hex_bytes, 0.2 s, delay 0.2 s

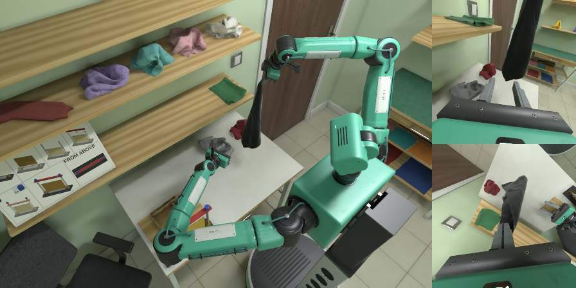R 203 782 994, -25 93 26, -15 23 -96, 2. L 47 1078 852, 50 31 81, 85 1 -53, 40. Base. Camera 1405, -1 77 63, 100 1 0

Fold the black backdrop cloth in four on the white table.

7EF80B8417C58AF935FF27FF7FD804800800800A1F800800800
